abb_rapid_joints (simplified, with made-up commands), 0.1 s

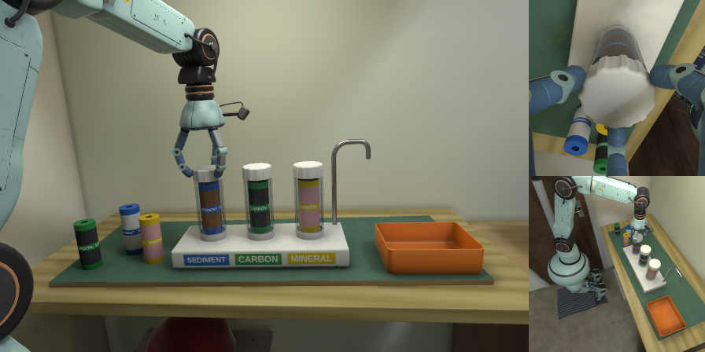R joints 28 8 91 4 72 168, 407 -205 218, 0 0 -100, -96 29 0, 61, tips 0 -37 147, 34 20 147, -34 19 147. Torso joints 255. Base. Camera -383 -359 385, 97 4 -23, 2 -100 -6
MoveAbsJ [27.8,8.4,91.4,4.3,72.1,167.8], v10, fine, tool0;
g_MoveTo 60.5;
Set_thumb [0.0,-37.1,146.9];
Set_index [33.6,19.6,146.6];
Set_middle [-33.7,19.2,146.9];
Set_torso [255.1];
Set_base [0.0,0.0,0.0];

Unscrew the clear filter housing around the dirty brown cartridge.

g_MoveTo 20.7;
Set_thumb [0.0,-15.0,139.4];
Set_index [8.8,5.3,136.3];
Set_middle [-7.8,4.2,136.2];
